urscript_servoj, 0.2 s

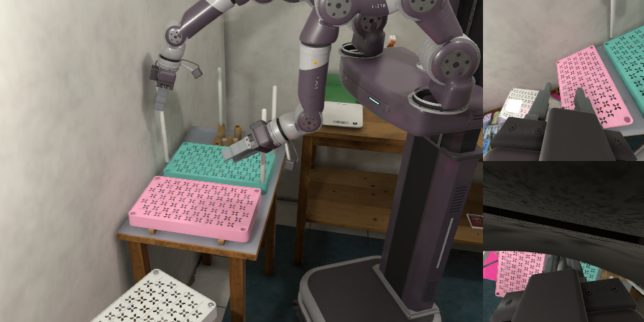R joints 8 62 10 53 1 38 -3, 669 -277 262, 30 -3 -95, -10 -99 0, 16. L joints -20 35 49 95 0 -57 -40, 514 23 231, 80 -29 -53, -58 -61 -55, 46. Torso joints 803. Base. Camera 738 990 819, -21 -83 -52, -97 25 -1
servoj([0.1480, 1.0746, 0.1664, 0.9272, 0.0179, 0.6605, -0.0581]) # right
rq_move(211) # right
servoj([-0.3525, 0.6045, 0.8549, 1.6652, 0.0060, -0.9994, -0.6983]) # left
rq_move(131) # left
set_torso([0.803])
set_base([0.000, 0.000, 0.0000])

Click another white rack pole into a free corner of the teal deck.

servoj([0.1155, 1.0984, 0.1586, 0.9045, 0.0013, 0.6672, -0.0142]) # right
rq_move(255) # right
set_base([0.000, 0.000, -0.0002])
